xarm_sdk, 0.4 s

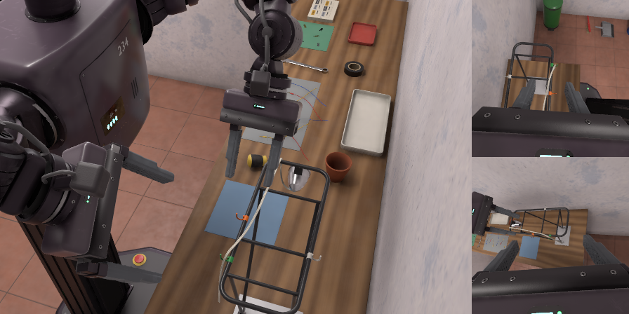R 329 -257 492, 54 42 -73, 23 -91 -34, 110. L 389 -72 404, 0 -57 -82, -100 -1 0, 50. Camera 522 -532 948, -22 65 -73, 95 32 0
right.set_servo_cartesian([329.4, -257.2, 492.1, -154.8, -36.0, -1.0])
right.set_gripper_position(850)
left.set_servo_cartesian([388.8, -72.5, 403.6, -180.0, -34.7, -89.6])
left.set_gripper_position(384)

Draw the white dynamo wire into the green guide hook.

finish()
